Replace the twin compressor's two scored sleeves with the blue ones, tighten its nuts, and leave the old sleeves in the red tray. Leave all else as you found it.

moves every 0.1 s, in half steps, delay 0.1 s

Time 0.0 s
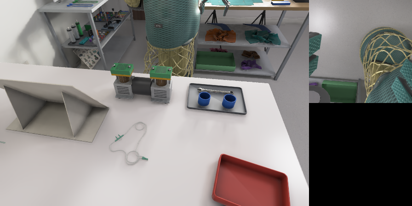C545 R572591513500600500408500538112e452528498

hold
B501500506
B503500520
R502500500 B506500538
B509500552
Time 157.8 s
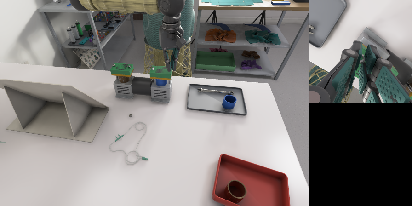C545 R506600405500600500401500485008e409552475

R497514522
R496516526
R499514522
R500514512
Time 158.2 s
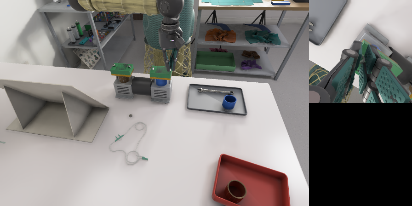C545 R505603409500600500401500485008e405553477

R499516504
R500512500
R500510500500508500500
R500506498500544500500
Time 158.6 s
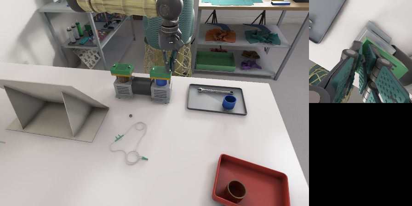C545 R505606410500600500401500486008e405554477

R500504498500582500500e504488503
R500504498500600500500
R500504498500604500500
R500504498500606500500
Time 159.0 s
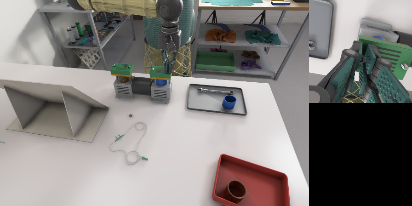C545 R505606410500600500410500544008e405550478

R500502498500606500500
R500502498500604500500
R500502498500604500500
R500502498498604500500
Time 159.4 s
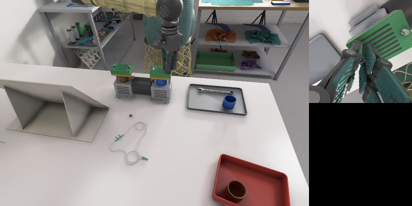C545 R505606410500600500469500595008e407543480

R500502498498604500500
R500502498500604500500
R500502498500606500500
R500502498500606500500e511472510
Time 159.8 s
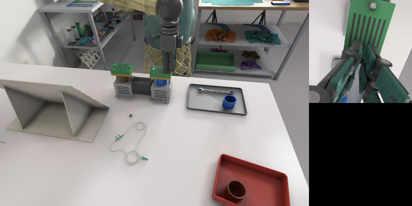C545 R505606410500600501545500589008e409536482

R500502498500606500500
R500502498498604500500
R500500498498606500500
R500500498500610500500
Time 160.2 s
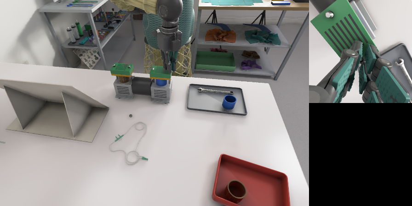C545 R505606411500600500596500530008e412529485

R500500498500610500500
R500500498500608500500
R500500498500608500500
R500500498500610500500
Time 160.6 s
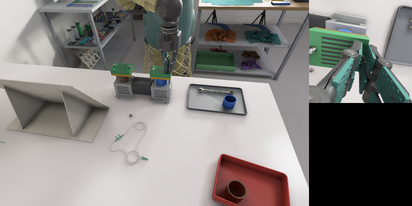C545 R505606411501600501586500449008e418520489

R500500498500608502500
R500498498500610502500
R500496498500610500500
R500494498500610500500
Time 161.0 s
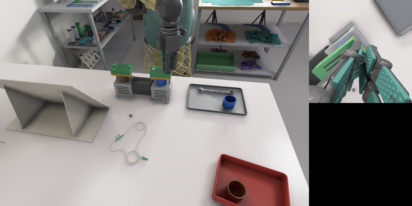C545 R505607411500600501521501402008e426511493

R500492498500608500500
R500490498498592502500
R500490498498550502500
hold
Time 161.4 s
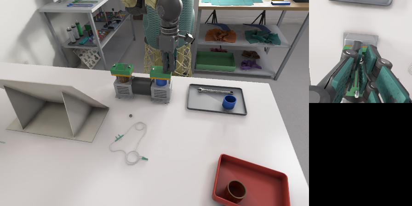C545 R505607411500600500451500413008e435503497

hold
hold
R500490500498500500512
hold
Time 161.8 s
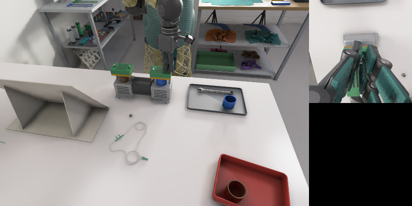C545 R505607411500600500449500414008e435503498

R502492500500498500500
R502500500
R500502500500492500500
R500500502500456500500
